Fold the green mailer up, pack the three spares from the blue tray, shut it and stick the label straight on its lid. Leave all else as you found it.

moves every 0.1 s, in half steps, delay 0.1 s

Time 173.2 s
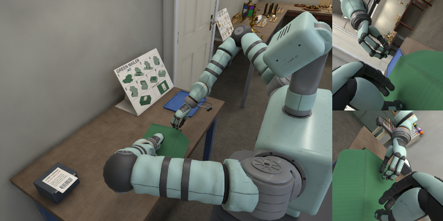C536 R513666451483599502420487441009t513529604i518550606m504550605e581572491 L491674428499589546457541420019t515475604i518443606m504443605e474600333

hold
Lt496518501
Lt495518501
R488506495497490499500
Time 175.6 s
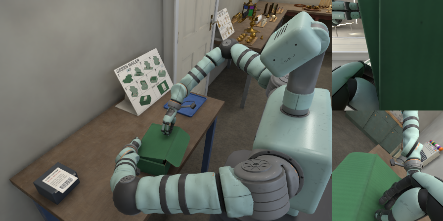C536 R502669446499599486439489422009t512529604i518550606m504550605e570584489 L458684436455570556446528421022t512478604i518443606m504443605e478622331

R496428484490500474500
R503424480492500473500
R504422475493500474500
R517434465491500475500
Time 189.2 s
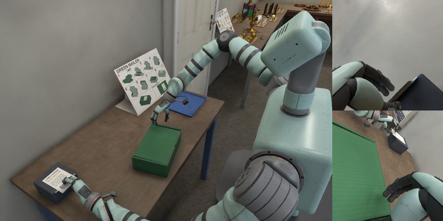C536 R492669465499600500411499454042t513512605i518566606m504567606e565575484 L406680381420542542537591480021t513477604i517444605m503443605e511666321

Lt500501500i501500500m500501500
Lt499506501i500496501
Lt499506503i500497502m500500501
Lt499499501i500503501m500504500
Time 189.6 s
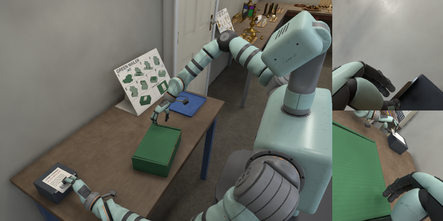C536 R492669465499600500411499454042t513512605i518566606m504567606e565575484 L406680381420542542538591480017t513474604i518446605m503444605e511665322

Lt500496500m500505500
Lt500495500i500506500m500505500
Lt500495500i500506500m500505500
Li500506500m500505500
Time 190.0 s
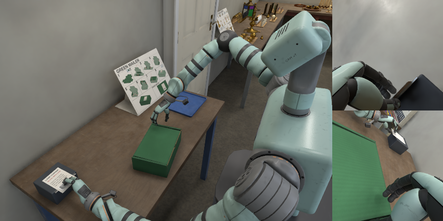C536 R492669465499600500411499454042t513512605i518566606m504567606e565575484 L406680381420542542538591480007t513471604i518451606m503450605e511665322

Lt500496500i500506500m500505500
Lt500495500i500505499m500505500
Lt500499500i500503499m500500499
Lt500494498i499505498m500501499
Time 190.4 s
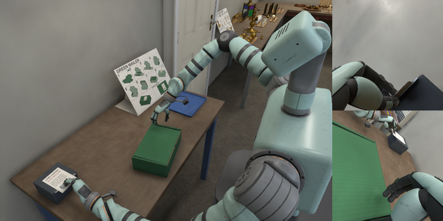C536 R492669465499600500411499454042t513512605i518566606m504567606e565575484 L406680381420542542538591480000t513468605i518455606m503455606e511665322

hold
Lt501493497i499506498m500502499
Lt501494498
L503492498
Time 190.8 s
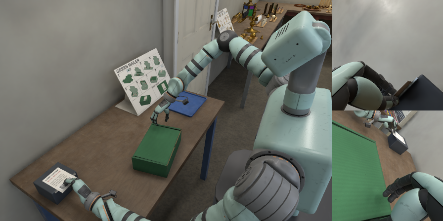C536 R492669465499600500411499454042t513512605i518566606m504567606e565575484 L406680381420542542538591480000t513467604i517455606m503455605e511665322

L503486498m500502500
L505478497501500502500i500506498
L507468496502500503500
L510454494504500507500
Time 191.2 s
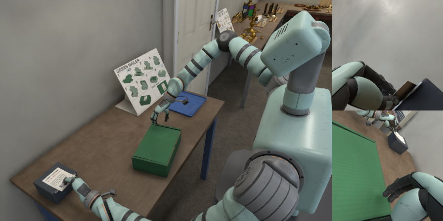C536 R492669465499600500411499454042t513512605i518566606m504567606e565575484 L406677381420542543537591481000t513466604i518457606m503456605e511666321

L512442493507500512500
L512434493508500514500
L510436494507500512500
L507460496
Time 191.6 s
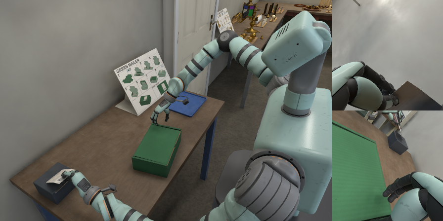C536 R492669465499600500411499454042t513512605i518566606m504567606e565575484 L408665380417533544530594485000t513466604i518457606m503455605e514667320

L503484498
hold
L502496499501500502500
hold
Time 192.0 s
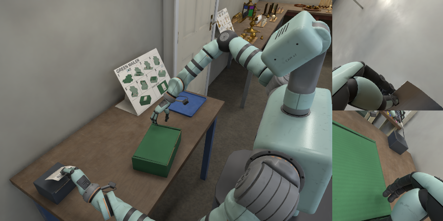C536 R492669465499600500411499454042t513512605i518566606m504567606e565575484 L409661380416531544528595486000t513466604i518457606m503455605e514667319

hold
hold
Le489494488
Le480490477
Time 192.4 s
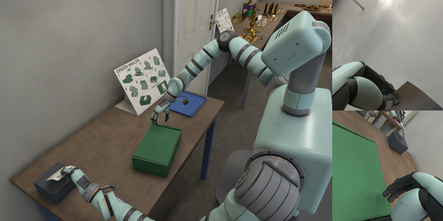C536 R492669465499600500411499454042t513512605i518566606m504567606e565575484 L409661380416531545527595486000t513466604i518457606m503455605e514667319

Li499504499m500502499e477486471
L502496499e475484471
Le472480470
Le468474467
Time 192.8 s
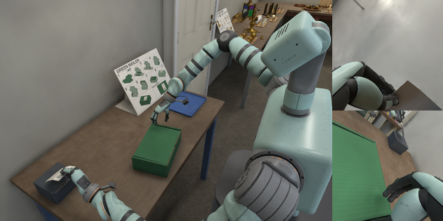C536 R492669465499600500411499454042t513512605i518566606m504567606e565575484 L409661380416531544527595486000t513466604i517457606m503456605e510665313

Le463468466
Le458462466
L502496499500502500500e456456470
Le454450475
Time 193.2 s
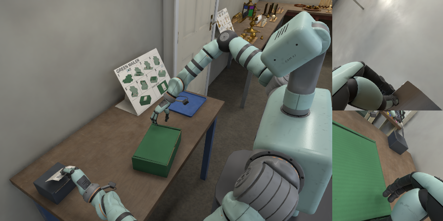C536 R492669465499600500411499454042t513512605i518566606m504567606e565575484 L409661380416531545527595486000t513466604i517457606m503456605e503659306

Le453446481
Le452442488
Le454440496
L503496501e456440504
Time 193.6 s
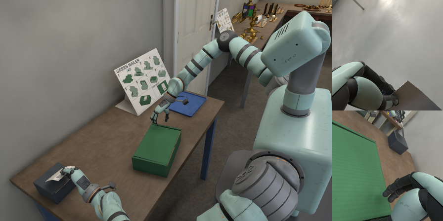C536 R492669465499600500411499454042t513512605i518566606m504567606e565575484 L409661380416530545527595486000t513466604i517457606m503456605e493647300

Le459440509
Le460442515
Le464442522
Le468444529
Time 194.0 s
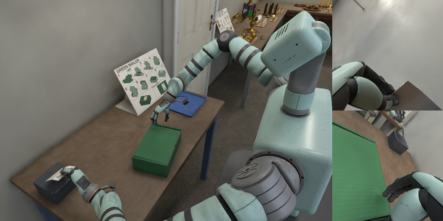C536 R492669465499600500411499454042t513512605i518566606m504567606e565575484 L409661380416530545527595486000t513466604i517457606m503456605e484634301

Le471446534
L513494507t500495499i500503499m501503499e478456530
L534486520499498498500e488474516
L556476535500496500500e495490507
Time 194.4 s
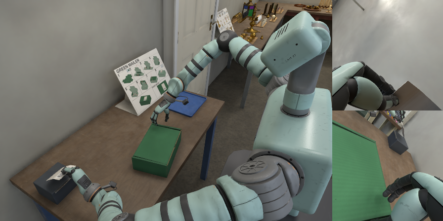C536 R492669465499600500411499454042t513512605i518566606m504567606e565575484 L410661381416530545527595486000t513466605i517457606m504456605e478622307

L576468550e498500508
L588466556499498503500e501506513
L593466556499496503500e501514522
L594472553501496502500e504522528
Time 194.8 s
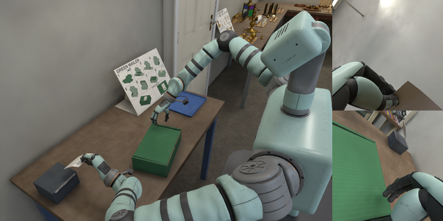C536 R492669465499600500411499454042t513512605i518566606m504567606e565575484 L427654391415530542527595486000t513467605i518457606m504456605e478621308

L598480549501496502500e508534530
L601486542502496503500e512542534
L605494537502494503500e519554538
L605494536502494503500e527562540
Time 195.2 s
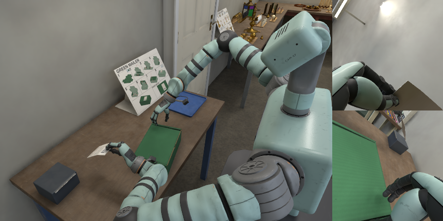C536 R492669465499600500411499454042t513512605i518566606m504567606e565575484 L448651402413529540526596488000t513467605i518457606m504456605e479628314

L605494536502494503500e535568542
L606494535500494504500e543572545
L606496535500494504500e553574546
L603496537502494503500e562570550
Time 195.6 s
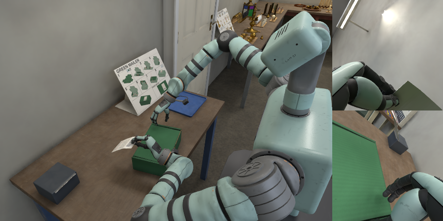C536 R492669465499600500411499454042t513512605i518566606m504567606e565575484 L471650410410527535525596490000t513467605i518457606m504456605e487643323

L598496540501496502500e566562553
L586498544499496503500e564550558
L566502553499496503500e556530563
L547504563501498502500e545512569
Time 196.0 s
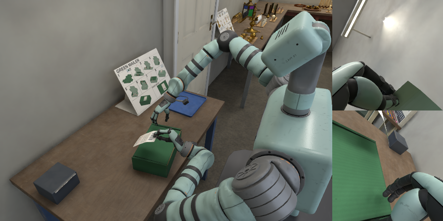C536 R492669465499600500411499454042t513512605i518566606m504567606e565575484 L491650419409526531524597492000t513467605i518457606m504456605e502657334

L532506569501498502500e536498574
L526506572e535490575
L525506573500500500500e535482575
L520504557502500499500e529482560
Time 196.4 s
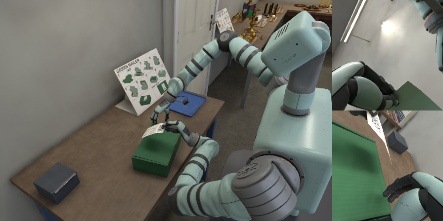C536 R492669465499600500411499454042t513512605i518566606m504567606e565575484 L498652435408524529523597492000t513467605i518457606m504456605e512658350

L510500526
L502496503500502500500
hold
hold
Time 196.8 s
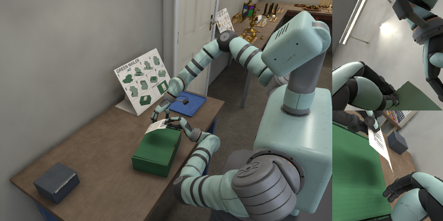C536 R492669465499600500411499454042t513512605i518566606m504567606e565575484 L500653441408524530523597493000t513467605i518457606m504456605e516656358

hold
hold
L499498498t501494498m500502499
L498498497
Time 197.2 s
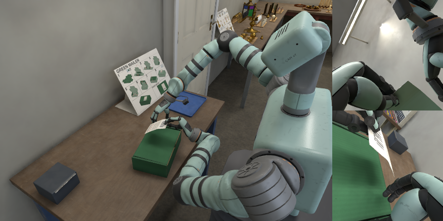C536 R492669466499600500411499454042t513512605i518566606m504567606e565575484 L500653441408524530523597493000t513467605i518457606m504456605e515656358

hold
hold
hold
L503530496504500500500e501492511
L504560495508500498500e510494517
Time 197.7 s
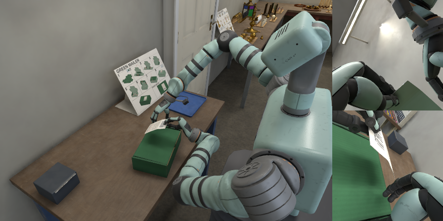C536 R492669465499600500411499454042t513512605i518566606m504567606e565575484 L500653441408524530523597493000t513466605i518457606m504456605e515656358

L503556496e515500515
L501538497501498497500e514504508
L503524496499500489500e509502504
L506516494496500484500e502502499
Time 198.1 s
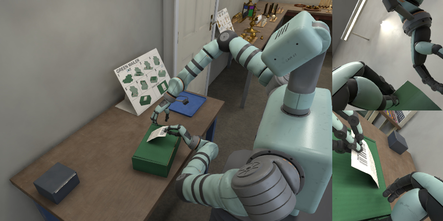C536 R492669466499600500411499454042t513512605i518566606m504567606e565575484 L500665441408524530524597496000t513466605i518457606m504456605e518656360

L506514494494500481500
L507514496493500479500
L505514497493500479500
L505516497495500478500
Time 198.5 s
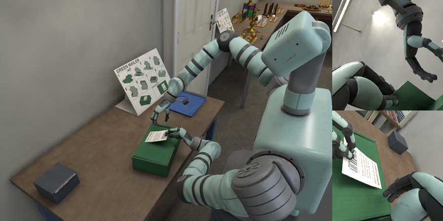C536 R492669465499600500411499454042t513512605i518566606m504567606e565575484 L501669440412538529537592492000t513466605i518457606m504456605e518657359

L504514495496500480500e492494502
L504510495496500484500e488488507
L503504496497500490500
hold
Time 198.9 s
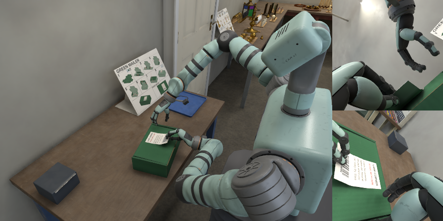C536 R492669465499600500411499454042t513512605i518566606m504567606e565575484 L502673440419551527550586489000t513466605i518457606m504456605e517656360

hold
hold
hold
hold
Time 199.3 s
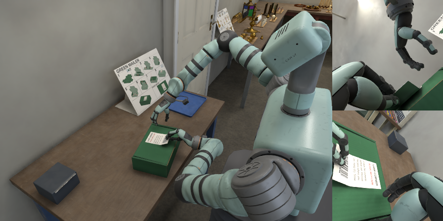C536 R492669465499600500411499454042t513512605i518566606m504567606e565575484 L502674440420553527552585488000t513466605i518457606m504456605e517656360

hold
hold
R492502461502500499500
R481506424
R476506408
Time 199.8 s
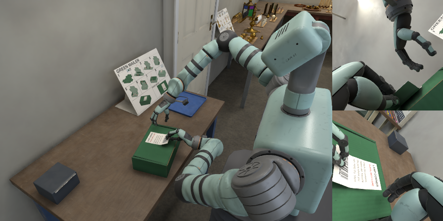C536 R492670463499600500411499454042t513512605i518566606m504567606e563575482 L502674440419553527552585488000t513466605i518457606m504456605e517656360

R477508414499502498500 L500496496
R486520442
R494528469500500500500
R499524487
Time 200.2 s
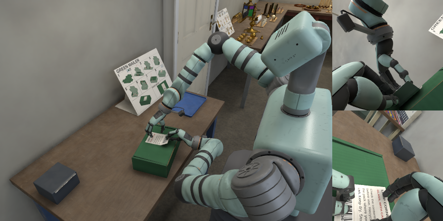C536 R487673446501600500411501454042t513512605i518566606m504567606e553574473 L502674440419553527552585488000t513466605i518457606m504456605e517656360

R503518496
R502514499
R503514501t499501500
R503514501
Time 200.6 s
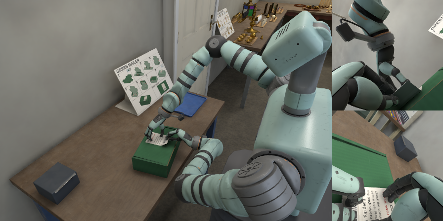C536 R486676444500600500411500454042t513511605i518566605m504566605e551577472 L502674440419553527552585488000t513467605i518457606m504456605e517655360

Rt499502500i500502500
Rm499502500
Ri499502500
Rt499503500 Lt501495498i500502499m500501499
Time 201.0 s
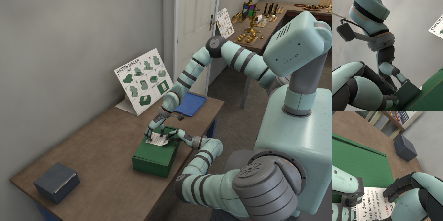C536 R486676444500600500411500454042t513511605i518566605m504566605e551577472 L502674440419553527552585488000t513467605i518458606m504456605e517655360

R503514501 Lt500498500i500501500
Rm500502501 Lt500501500i500499500m500499500
R503514501i500502500 Lt500501500i500498501m500498501
Lt500501500i500497501m500497501
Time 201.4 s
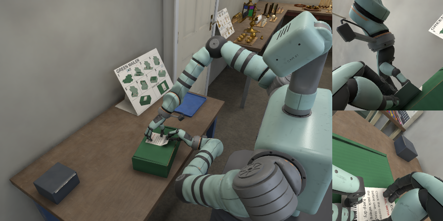C536 R487676444500600500411500454042t513511605i518566605m503566604e551577472 L502674440419553527552585488000t513468605i518458605m504457605e517655360

Rt499503500i500503501m500503502 Lt500501499i500495501m500497500
Lt500505499i500492500m500494500
Lt500507499i500489501m500494500
Li500490500
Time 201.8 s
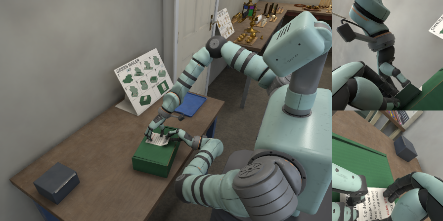C536 R487676444499600500411499454042t512512605i518566605m503566605e551578473 L502674440419553527552585488006t513472605i517454606m504453605e517655360

Rt500503499 Lt500503499i500497499
L501496497
L505492497
Rt500499500 L511488496t500499500
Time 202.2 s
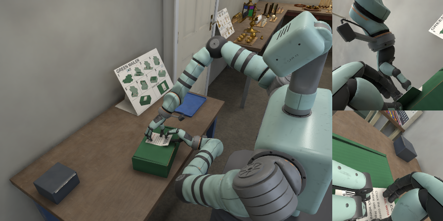C536 R487676444499600500411499454039t512514604i518566605m503566605e551578473 L502674440419553527552585488017t513478604i517448606m504448605e517655360

Rm500504502 L521484493
Rt500497501i500505501m500505502 L533480489t500497499
L541478487t500495499
R501512502i499507501m500507502 L539476483
